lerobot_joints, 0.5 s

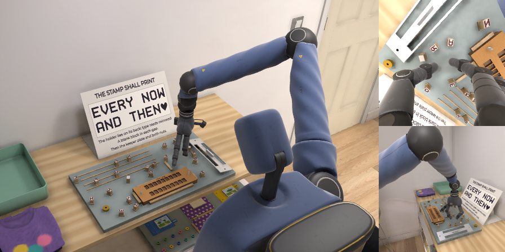R joints 126 31 -132 110 -60 21 28, 736 -197 78, 0 0 -100, -71 70 0, 73, tips 0 -20 176, 15 25 178, -15 126 155. Torso joints 551. Base. Camera -498 650 1310, 66 -46 -60, -54 -84 6
{"j1.pos": 125.5, "j2.pos": 31.0, "j3.pos": -132.4, "j4.pos": 110.1, "j5.pos": -59.6, "j6.pos": 20.6, "j7.pos": 27.9, "grip.pos": 48, "thumb_x.pos": 0.0, "thumb_y.pos": -20.2, "thumb_z.pos": 176.2, "index_x.pos": 15.2, "index_y.pos": 24.7, "index_z.pos": 178.1, "middle_x.pos": -15.2, "middle_y.pos": 126.3, "middle_z.pos": 155.4, "t1.pos": 550.7, "forward.pos": 0.0, "left.pos": 0.0, "turn_left.pos": 0.0}

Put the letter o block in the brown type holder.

{"j1.pos": 121.8, "j2.pos": 31.0, "j3.pos": -126.4, "j4.pos": 105.5, "j5.pos": -65.1, "j6.pos": 20.9, "j7.pos": -4.6, "grip.pos": 48, "thumb_x.pos": 0.0, "thumb_y.pos": -21.2, "thumb_z.pos": 177.0, "index_x.pos": 15.2, "index_y.pos": 25.1, "index_z.pos": 177.9, "middle_x.pos": -15.2, "middle_y.pos": 126.5, "middle_z.pos": 155.7, "t1.pos": 550.7, "forward.pos": -0.1, "left.pos": 0.0, "turn_left.pos": 0.0}
